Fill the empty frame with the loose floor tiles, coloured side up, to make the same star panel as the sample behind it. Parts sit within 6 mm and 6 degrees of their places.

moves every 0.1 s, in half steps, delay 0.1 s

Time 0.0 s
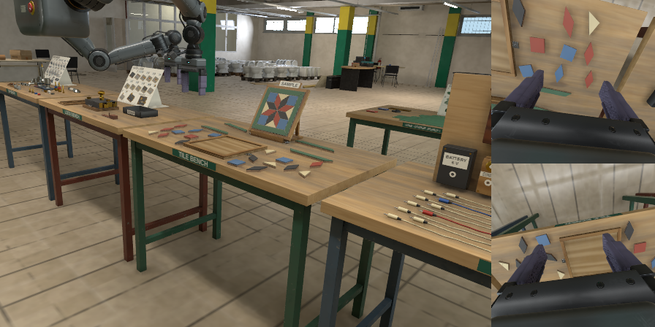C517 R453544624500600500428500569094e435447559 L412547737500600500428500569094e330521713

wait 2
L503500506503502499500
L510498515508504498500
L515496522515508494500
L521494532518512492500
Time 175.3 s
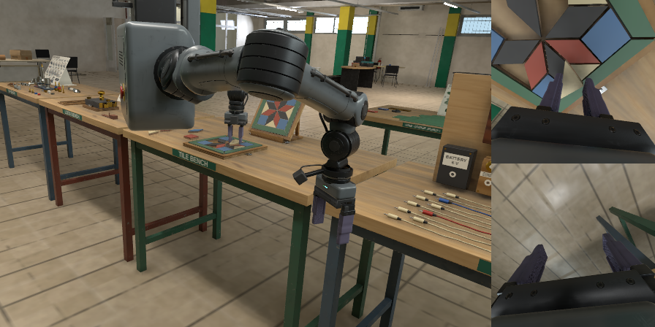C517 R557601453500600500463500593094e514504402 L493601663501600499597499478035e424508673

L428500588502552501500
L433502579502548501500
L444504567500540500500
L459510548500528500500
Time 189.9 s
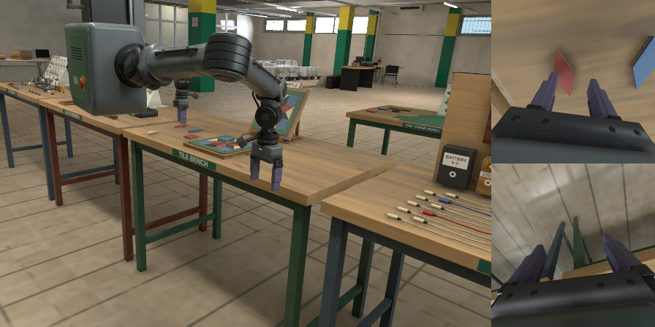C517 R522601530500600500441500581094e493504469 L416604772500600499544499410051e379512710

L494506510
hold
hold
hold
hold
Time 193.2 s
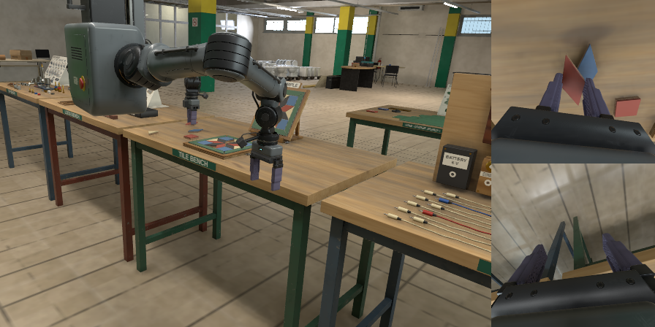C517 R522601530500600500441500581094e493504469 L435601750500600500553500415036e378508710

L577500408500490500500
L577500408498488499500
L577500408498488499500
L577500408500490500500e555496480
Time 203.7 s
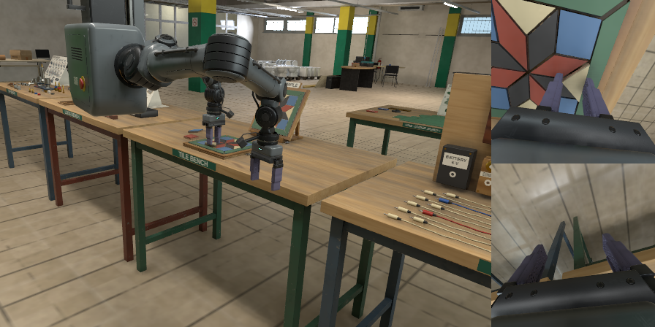C517 R522601530500600500441500581094e493504469 L470604662500600500431500427035e411503694

L500512500
L501508498
hold
L500500500
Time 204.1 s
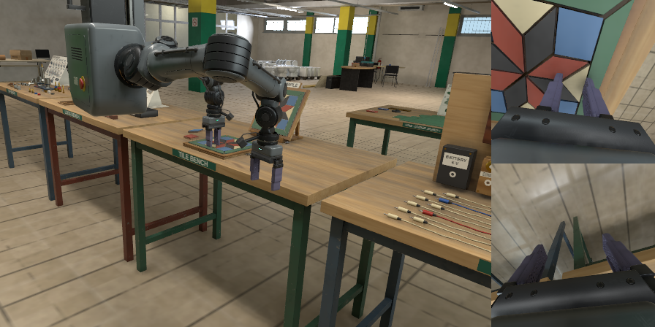C517 R522601530500600500441500581094e493504469 L470606662500600500431499427035e412504694

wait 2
L500500500501502498513
hold
L500500500500500500500
hold
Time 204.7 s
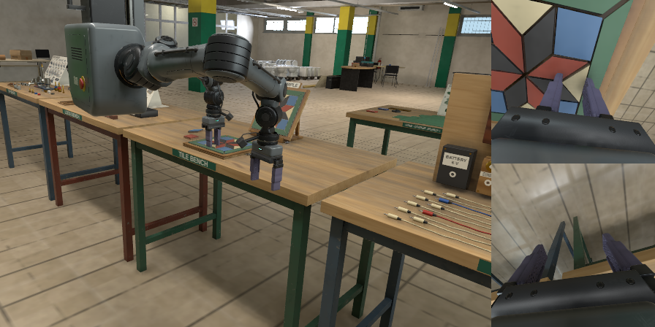C517 R522601530500600500441500581094e493504469 L470606662500600500431500428035e412504694

hold
hold
L500494500
L500482500
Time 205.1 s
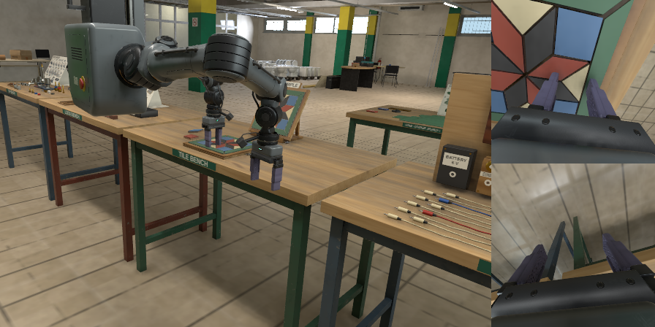C517 R522601530500600500441500581094e493504469 L470606662500600500431500428048e412504694

L495464502
L482446504
L468434505
L457428503e455452518
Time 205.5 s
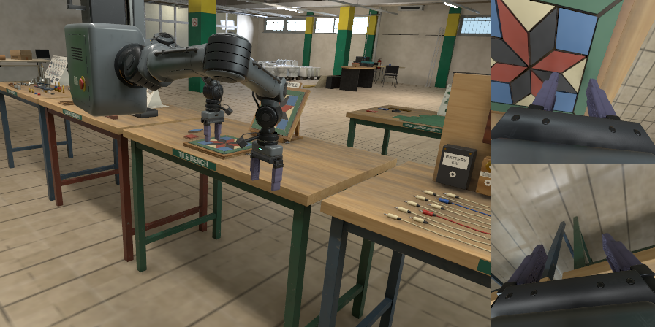C517 R522601530500600500441500581094e493504469 L468599662500600500431500428048e409500695

L450430504e449436513
L451438505e452442508
L459452504e458462509
L471466502
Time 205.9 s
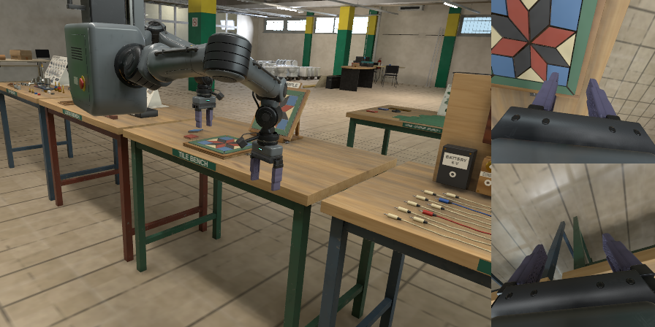C517 R522601530500600500441500581094e493504469 L458584663501600500431501428048e398488698

L486480501
L496492500
hold
hold
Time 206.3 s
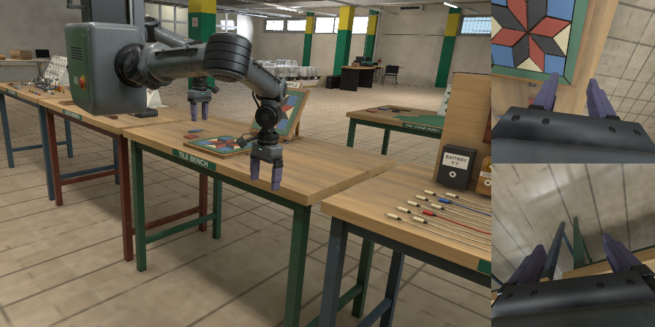C517 R522601530500600500441500581094e493504469 L454578664500600500431500428048e394485699

hold
hold
hold
hold
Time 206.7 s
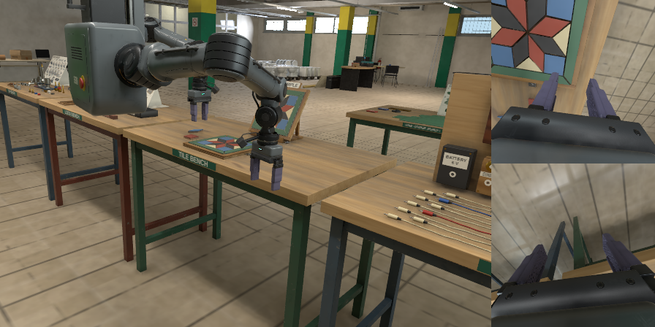C517 R522601530500600500441500581094e493504469 L454579664500600500431500428048e394485699

hold
hold
hold
hold
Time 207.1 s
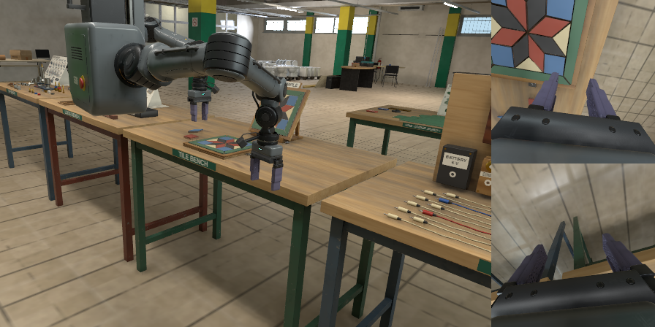C517 R522601530500600500441500581094e493504469 L454579664500600500431500428048e394485699

done
